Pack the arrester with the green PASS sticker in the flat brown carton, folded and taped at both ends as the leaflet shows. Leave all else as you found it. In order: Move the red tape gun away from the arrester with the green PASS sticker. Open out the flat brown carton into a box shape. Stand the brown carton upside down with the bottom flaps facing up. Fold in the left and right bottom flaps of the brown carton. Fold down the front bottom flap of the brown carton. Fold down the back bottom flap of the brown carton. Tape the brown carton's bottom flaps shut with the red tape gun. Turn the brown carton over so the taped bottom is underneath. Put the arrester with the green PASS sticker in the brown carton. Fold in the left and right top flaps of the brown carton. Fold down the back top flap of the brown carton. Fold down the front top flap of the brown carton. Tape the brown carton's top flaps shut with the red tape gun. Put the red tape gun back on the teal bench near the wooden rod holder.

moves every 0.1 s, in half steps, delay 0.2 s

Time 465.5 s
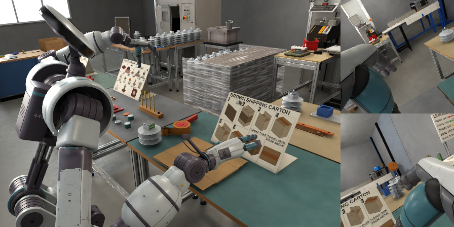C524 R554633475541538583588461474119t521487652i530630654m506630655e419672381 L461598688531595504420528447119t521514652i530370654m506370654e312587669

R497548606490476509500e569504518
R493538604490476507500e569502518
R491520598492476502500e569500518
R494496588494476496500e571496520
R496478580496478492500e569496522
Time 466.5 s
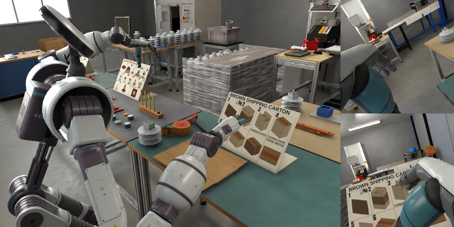C524 R552636519511549586589457513119t521487652i530630654m506630655e454674391 L461598688531595504420528447119t521514652i530370654m506370654e312586669

R495462564499482486500e560496535
R493468566497480488500e558496539
R491478568497480490500e556496541
R486484571497480490500e556496543
R482490573494480492500e554496547
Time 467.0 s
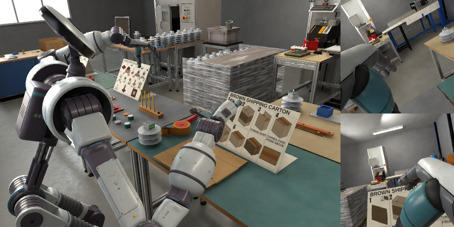C524 R551626535502550587580447528119t521487652i530630654m506630655e470672399 L461598688530595504420528447119t521514652i530370654m506370654e312586668

R478492575492478492500e556494549
R476492575490476492500e555492551
R474496575491476490500e555490551
R472494575491476488500e553486551
R468494574491476488500
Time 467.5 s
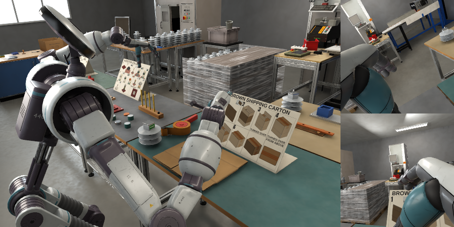C524 R545624554491556582569444546119t521487652i530630654m506630655e484670411 L461598688530595504420528447119t521514652i530370654m506370654e312586669

R466490570491476488500
R464492568491474488500e554474549
R465490566491474486500e554470549
R465490562491474486500e552466549
R463490558489476483500e550464549
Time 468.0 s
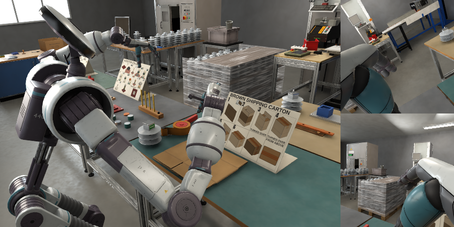C524 R537623571481564574550442564119t521487652i530630654m506630655e498666424 L461598688530595504420528447119t521514652i530370654m506370654e312586669

R461490556489474483500e548462546
R461490552489474483500e546460546
R466490548491476482500e544456542
R466492544491476482500e542454540
R466492540491476482500e540452540
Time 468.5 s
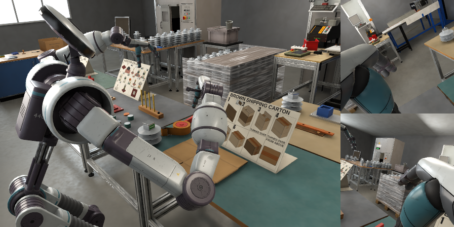C524 R527621585476574562526443578119t521487652i530630654m506630655e510656436 L461598688531595504420528447119t521514652i530370654m506370654e312585668

R468490536489476483500e538450540
R470492533489476481500e536448538
R472492531489478481500e534448536
R475494527491478482500e532448532
R477494523491478484500e531446530
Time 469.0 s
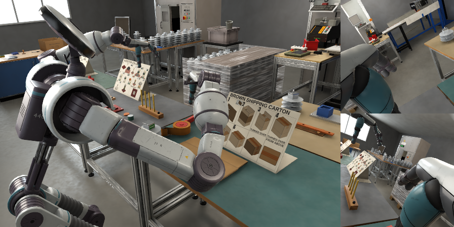C524 R519620594477583550500448586119t521487652i530630654m506630655e520644446 L461598688531595504420528447119t521514652i530370654m506370654e312585668

R479494519491480484500e527444527
R481492517491482484500e525444527
R483494515491482484500e521446525
R485494513491482484500e521446525
R490492509491482484500e519444523
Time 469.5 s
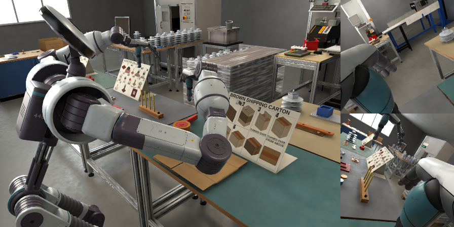C524 R514619599482590540477457587119t521487652i530630654m506630655e528630453 L461598688531595504420528447119t521513652i530370654m506370654e312586668

R490496507491482486500e517448521
R494494506493484486500e513448519
R494494506493486488500e511450517
R496492504493486488500e511448515
R496494502493486488500e509454514
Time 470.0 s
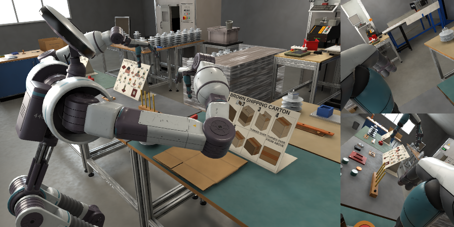C524 R512617601490595530458469585119t521487652i530630654m506630655e532615460 L461598688531595504420528447119t521514652i530370654m506370654e312585668

R500494500493488488500e507458512
R502494500493490490500e505460512
R502494498493490490500e505460510
R500494498494490492500e504464508
R502494498494492492500e504464506
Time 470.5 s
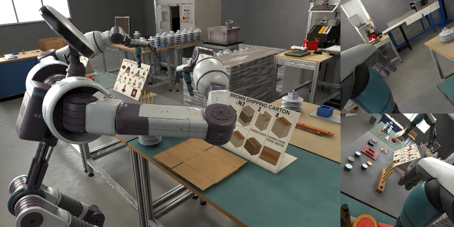C524 R512617601496597524447478582119t521487652i530630654m506630655e534606462 L461598688531595504420528447119t521514652i530370654m506370654e312586668

R502494498494492492500e504466506
R502496498494492494500e504470508
R502494498496494494500
R504494498498494494500e500476502
R502496498498496496500
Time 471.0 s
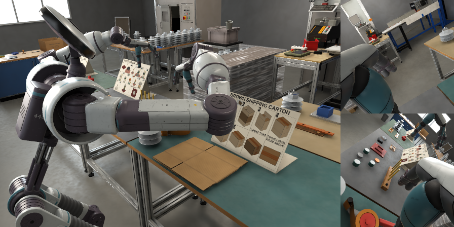C524 R512615600501598519440485579119t521487652i530630654m506630655e535597464 L461598688531595503420528447119t521514652i530370654m506370654e312586669

R502496498498496496500e500478504
R502498498496498498500e502484504
R502498500498498498500e500486500
R502500500498498498500
R500496500
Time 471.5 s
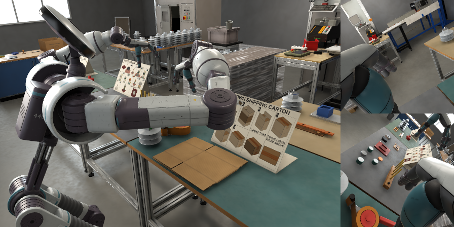C524 R513614600504598517437489577119t521487652i530630654m506630655e535592465 L461598688531595503420528447119t521514652i530370654m506370654e312586668

hold
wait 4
Ri501500500
Ri502500500m502500500
Ri503500500m503500500
hold
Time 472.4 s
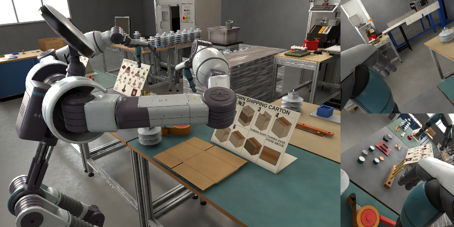C524 R513614600505598517436490576119t521486652i531629654m506630655e535591465 L461598688531595503420528447119t521514652i530370654m506370654e311585668

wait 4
Lt500501500i500498499
Lt500509496i500489495m500494497
Lt498518491i500480488m500486491
Lt504526482i500476482m500475483
Lt502521484i500480484m500476482
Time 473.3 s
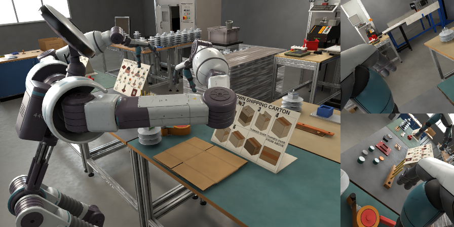C524 R513614600505598517436490577119t521486652i533629654m509630655e535591465 L461598688531595503420528447119t521516651i530367652m506368654e311585668

Lt498512489i500491491m500486487
Lt498507493i500496494m500494493
Lt499502497
Lt500501498
hold
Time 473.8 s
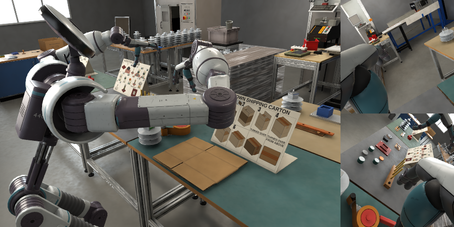C524 R513614600505598517436490577119t521486652i533629654m509630655e535591465 L461598688531595503420528447119t521543632i530342633m506341632e311585668

hold
B499498501
B496493503
B491486506
B486478509
L498494492 B482471512
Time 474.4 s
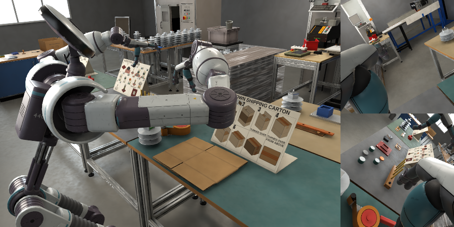C524 R513615599505598517436490576119t521486652i533629654m509630655e535591465 L460599688531595503420528447119t521545630i530341630m506340631e311585667

B480467513
B479465514
R502500500 B479464515
B479466515
B481470513
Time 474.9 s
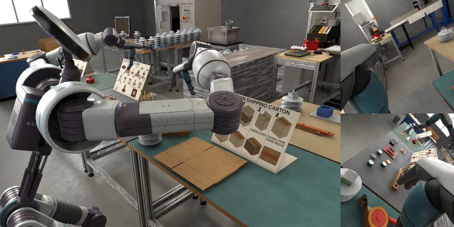C524 R509614587504598517433490573119t521486652i533629654m509630655e537591455 L453598672531595505422528444119t521545630i530341630m506340631e305585648

B485476510
B489482507
B494490504
hold
hold
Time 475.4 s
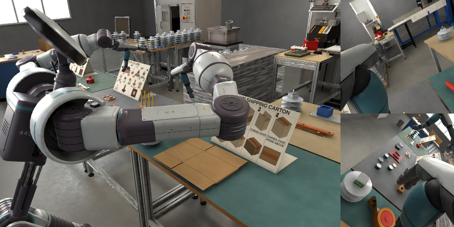C524 R507614576503598518430490571119t521486652i533629654m509630655e540591445 L447597660530595506424528441119t521545630i530341630m506340631e300585629

hold
hold
hold
hold
hold
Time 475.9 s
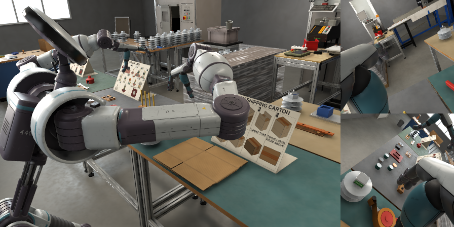C524 R507614577503598517430490571119t521486652i533629654m509630655e540591445 L446598661530595506424528441119t521545630i530341630m506340631e300585628

hold
hold
hold
R502500544498488498500
R501502590496474496500
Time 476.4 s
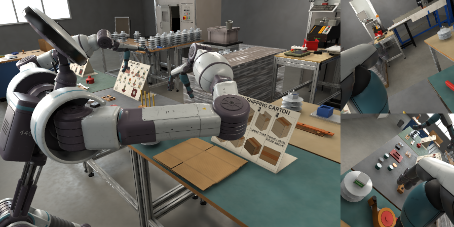C524 R507614577503598517430490571119t521486652i533629654m509630655e540591445 L447598660530595506424528441119t521545630i530341630m506340631e300585628

R500506622494466494500e476492649
R502506626494468494500e466486650
R502502622496468492500e456480648
R500500614496468492500
R502502614496468492500
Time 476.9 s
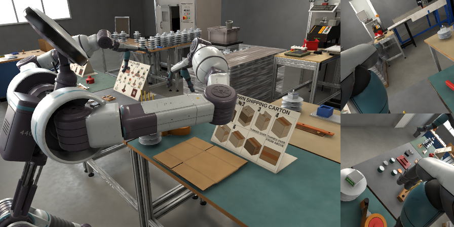C524 R507615600502599515416494554119t521486652i533629654m509630655e536590470 L447598661530595506424528441119t521544630i530341630m506340631e300585628

R502502610496470492500
R500504576498480494500
R498502532
hold
hold
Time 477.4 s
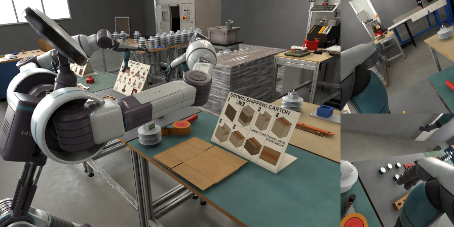C524 R508616624503599513405499532119t521486652i533629654m509630655e520586505 L446598661530595506425528441119t521544630i530341630m506340631e300585628

hold
hold
hold
R498502506
hold
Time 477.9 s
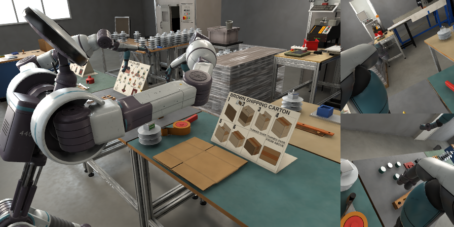C524 R508615623504599513406500533119t521486652i533629654m509630655e520586505 L447598660530595506424528441119t521545630i530341630m506340631e300586628

hold
hold
hold
R500502502
R500508502e498518506 L500508500
R500522500e497554512 L500520500e504528504
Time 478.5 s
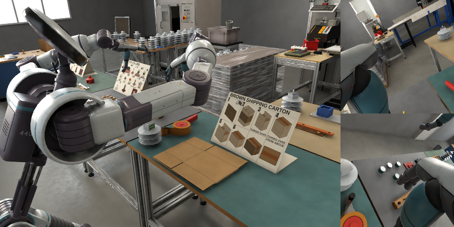C524 R508615624504599513406500533119t521486652i533629654m509630655e519586506 L447598660530595506424528441119t521545630i530341630m506340631e300586628

R500540500e495590518 L502536502e508552506
R500554502498500502500e491606522 L502552502498500502500e508564506
R500554504e489600521 L502554504e504560504
R500550500e493586518 L500550502e504556502
R498540498e495572514 L498542500e502554502
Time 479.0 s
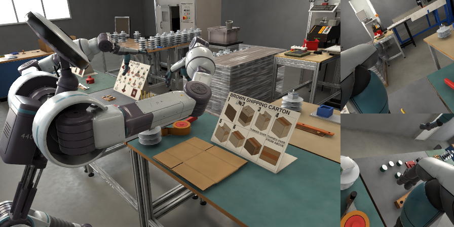C524 R508622624504599513406499533119t521486652i533629654m509630655e518601509 L447604660530595506424527441119t521545630i530341630m506340631e301593629

R498538498e495566512 L500538498e502550502
R498538500e495560512 L500538498e502546502
R500538502e495558510 L500538500e502544502
R500536502e497554512 L500536500e502544502
R500540500e495562512 L500540500e504550502
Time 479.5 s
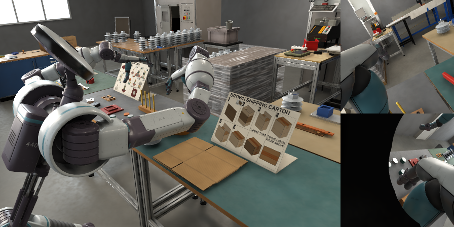C524 R508634624503599513406499533119t521486652i533629654m509630655e517620512 L447616660530595505424527440119t521545630i530341630m506340631e301607629

R500544500e495566512 L500544500e504552502
R500546500e493568514 L500546500e502554502
R500542500e493564514 L500542500e502552502
R498536500500500498500e493562514 L500538500502500500500e504552502
R498528500e493558516 L500530498e508554504
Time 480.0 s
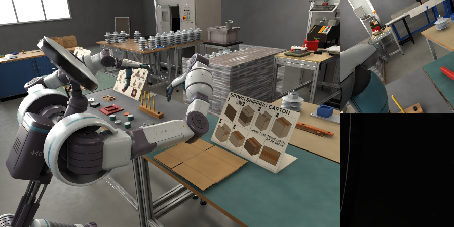C524 R508644624503599513406499533119t521486652i533629654m509630655e516636515 L447626660530595505424527440119t521545630i530341630m506340631e302619630

R498518500e491546518 L500518498e510548507
R500504500e491524514 L500504500e508530502
L500498500e504510502
L498500498500500500500e496500498
hold
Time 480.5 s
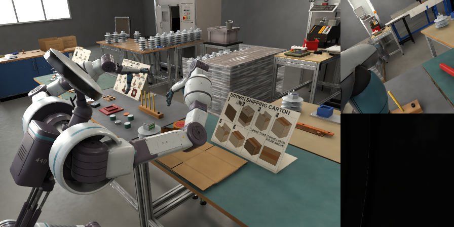C524 R508650624504599513406500533119t521486652i533629654m509630655e514649518 L447632660530595506424528441119t521544630i530341630m506340631e303630631

hold
hold
Re515488489
Re529470477
Re536456470
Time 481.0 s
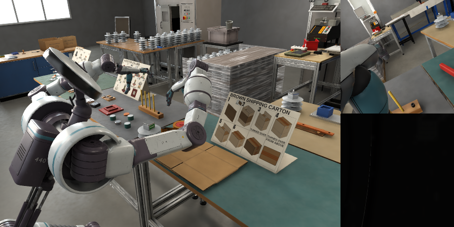C524 R508650624504599513406500533119t521486652i533629654m509630655e513648518 L446632660530595506424528441119t521545630i530341630m506340631e303630631

Re534452470 L500498500
Re532448470
Re527448473
Re525442471
Re521444473
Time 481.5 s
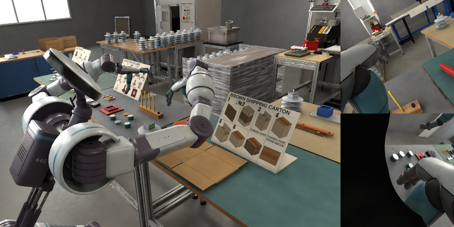C524 R508650624505599512406500533119t521486652i533629654m509630655e521638512 L446632660530595506424528441119t521545630i530341630m506340631e303631631

R502498500502500500500e517446477
R502498500e515444477
Re509462484
hold
hold
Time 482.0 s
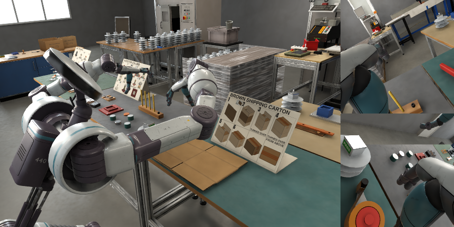C524 R508650624505599513406501533119t521486652i533629654m509630655e526624506 L447632660530595506424528441119t521545630i530341630m506340631e303631631

hold
hold
hold
R500544498
R500588498e509544486
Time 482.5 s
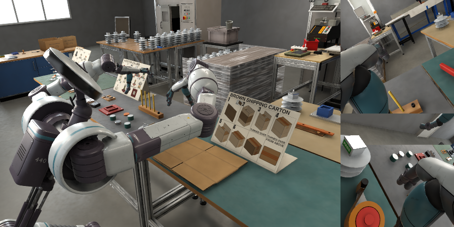C524 R508650624505599513406500533119t521486652i533629654m509630655e526622506 L447632660530595506424528441119t521544630i530341630m506340631e303630631

R502618498e509558484
R502610498e505558490
R500600498e501556490
R498590498e500546492
R500578498
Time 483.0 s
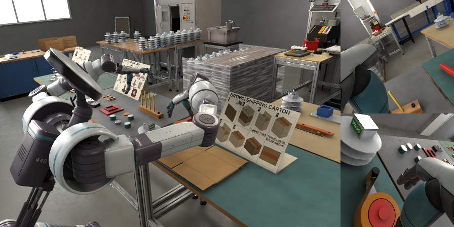C524 R508674624505599513405500533119t521486652i533629654m509630655e527635503 L447632660530595506424528441119t521545630i530341630m506340631e303631631

R500570500
R502542500
hold
hold
hold
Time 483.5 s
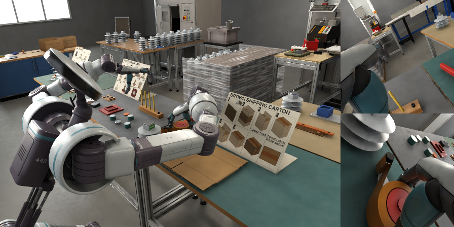C524 R508688623505599513406500533119t521486652i533629654m509630655e527642502 L447632660530595506424528441119t521544630i530341630m506340631e304631631

hold
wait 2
R502498498
R502498496
hold
hold
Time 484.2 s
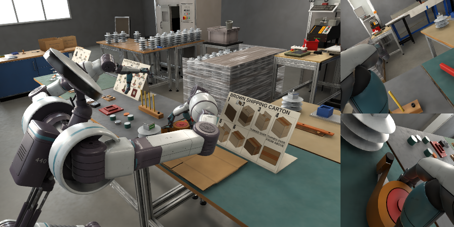C524 R508687623505599513406500533119t521486652i533629654m509630655e527642502 L446632660530595506424528441119t521545630i530341630m506340631e303631631

hold
Rt500502501i501495501m500498500
Rt500505501i501492501m500495500
hold
Rt500502501m500495500
Ri500501500m500495500
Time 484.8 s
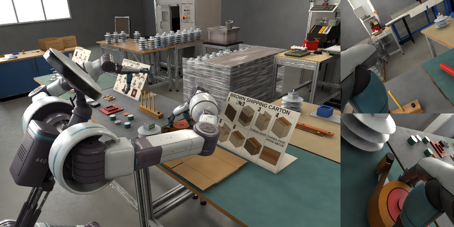C524 R508687623505599513406500533117t521488652i534623655m509626654e527642501 L447632660530595506424528441119t521545630i530341630m506340631e304631631

Rm500495500
Rm500495500
Rt500502500i499498500m500499500
Rt500516503i499491501m500493500
R500498500t500529504i499485502m500487500
R500468500t501535503i499483502m500482499
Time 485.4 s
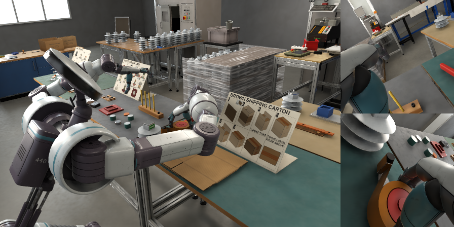C524 R508687623505599513406500533110t522492653i534622655m509621654e527642501 L446632660530595506424528441119t521545630i530341630m506340631e303631631

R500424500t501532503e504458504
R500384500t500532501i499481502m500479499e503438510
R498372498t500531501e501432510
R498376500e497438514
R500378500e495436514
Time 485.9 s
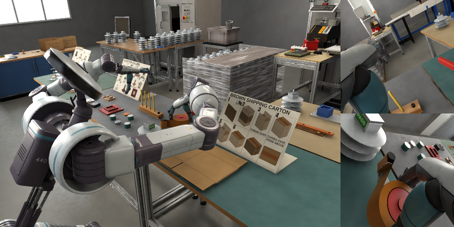C524 R508672623505599513405500533100t522499655i534620655m509620654e528635502 L447632660530595506424528441119t521545630i530341630m506340631e304631631

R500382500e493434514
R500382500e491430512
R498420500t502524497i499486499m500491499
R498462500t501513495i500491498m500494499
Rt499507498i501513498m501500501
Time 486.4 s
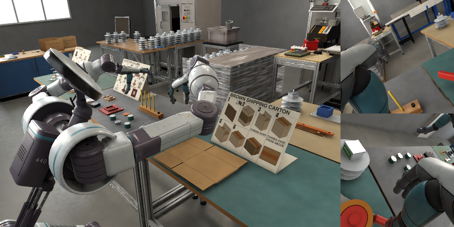C524 R508641623505599513405500533049t523530655i532600656m509599653e526616505 L446632660530595506424528441119t521545630i530341630m506340631e304631631

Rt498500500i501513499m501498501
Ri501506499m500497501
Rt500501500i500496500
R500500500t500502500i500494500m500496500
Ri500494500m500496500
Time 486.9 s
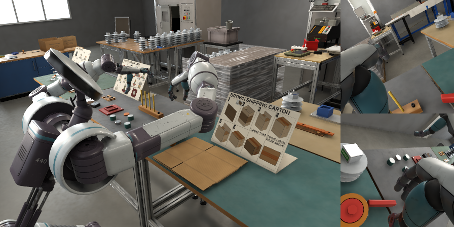C524 R508640623505599513406500533045t521536653i534607654m509595654e526616506 L447632660530595506424528441119t521545630i530341630m506340631e304631631

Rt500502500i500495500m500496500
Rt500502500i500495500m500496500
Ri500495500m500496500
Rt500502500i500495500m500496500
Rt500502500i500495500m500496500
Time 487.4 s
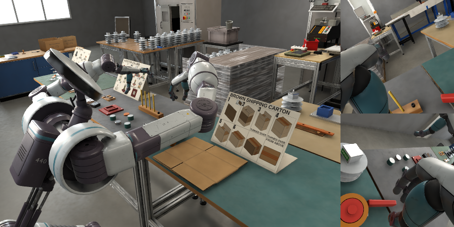C524 R508640623505599513406500533034t522539653i533598654m509588654e526616506 L447632660530595506424528441119t521544630i530341630m506340631e304631631

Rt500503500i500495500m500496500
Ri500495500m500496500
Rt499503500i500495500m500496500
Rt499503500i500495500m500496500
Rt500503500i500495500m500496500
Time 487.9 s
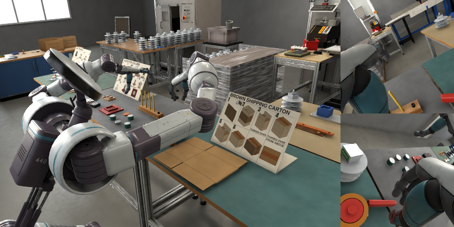C524 R508640623505599513406500533023t522543653i533589654m509581654e526616506 L447632660530595506424528441119t521545630i530341630m506340631e304631631

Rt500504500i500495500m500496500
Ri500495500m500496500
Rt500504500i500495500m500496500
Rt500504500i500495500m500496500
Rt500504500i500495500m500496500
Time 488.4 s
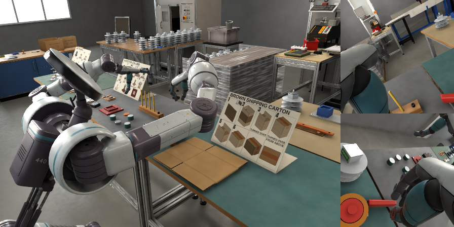C524 R508640623505599513406500533010t521548653i533581655m509575654e526616506 L447632660530595506424528441119t521545630i530341630m506340631e304631631

Ri500495500m500496500
Rt500497500i500493500m500499500
Rt500490500i500498500m500504500
Rt500490500i500504500m500508500
Rt500487500i500509500m500510500
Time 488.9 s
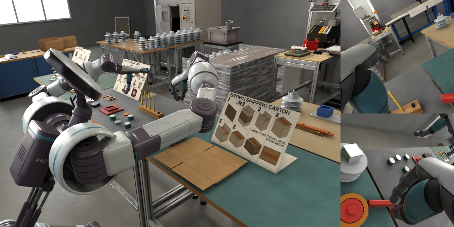C524 R508640623505599513406500533005t522548653i533573655m509572654e526616506 L447632660530595506424528441119t521545630i530341630m506340631e304631631

Rt500487500i500511500m500510500
Rt500487500i500511500m500510500
Rt500488500i500511500m500511500
Rt500489500i500510500m500511500
Rt500489500i500510500m500511500
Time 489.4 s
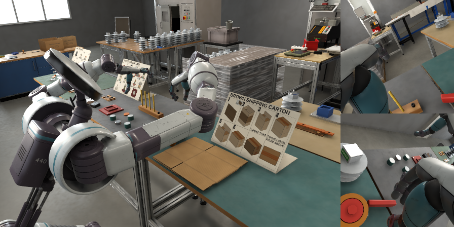C524 R508640623505599513406500533037t521530653i533587655m509587654e526616506 L447632660530595506424528441119t521545630i530341630m506340631e304631631

Rt500489500i500510500m500511500
Rt500488500i500511500m500511500
Rt500488500i500511500m500510500
Rt500489500i500511500m500510500
Rt500489500i500511500m500511500
